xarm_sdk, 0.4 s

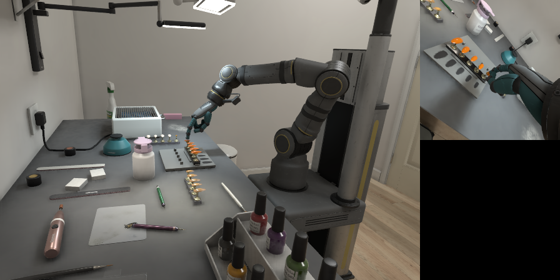R 369 -71 809, -5 0 -100, 100 0 -5, 0, tips 27 66 79, 25 92 101, 5 34 54. Base. Camera 611 813 1093, -28 -91 -31, -96 28 4
arm.set_servo_cartesian([368.6, -71.0, 809.1, -177.1, 0.2, 90.2])
arm.set_gripper_position(0)
arm.move_thumb(27.4, 65.7, 79.3)
arm.move_index(24.6, 92.4, 101.4)
arm.move_middle(4.6, 34.0, 54.0)
base.move(0.0, 0.0, 0.0)

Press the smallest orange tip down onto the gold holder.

arm.set_servo_cartesian([369.1, -70.9, 804.9, -177.1, 0.2, 90.2])
arm.move_thumb(27.8, 66.1, 79.1)
arm.move_index(24.1, 91.8, 101.9)
arm.move_middle(4.6, 34.0, 53.9)
base.move(0.1, -0.1, 0.0)
